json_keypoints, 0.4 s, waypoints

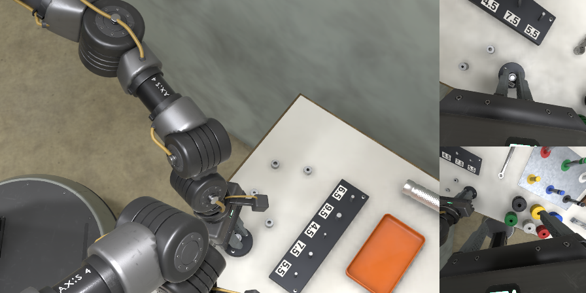R 527 -352 257, 0 0 -100, 0 -100 0, 110. L 595 -157 32, 32 -12 -94, -35 -94 0, 16. Camera 578 -591 1262, -1 45 -89, 100 -1 -2
{"right": {"points": [526.7, -351.7, 377.0, 526.6, -286.7, 257.0, 526.7, -416.7, 257.0]}, "left": {"points": [556.7, -143.0, 144.8, 588.3, -174.0, 31.8, 601.1, -140.3, 31.9]}}

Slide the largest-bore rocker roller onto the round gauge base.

{"right": {"points": [526.5, -351.6, 376.8, 526.4, -286.5, 256.9, 526.5, -416.5, 256.8]}, "left": {"points": [556.7, -142.6, 138.7, 591.2, -166.2, 25.8, 598.3, -147.5, 25.8]}}
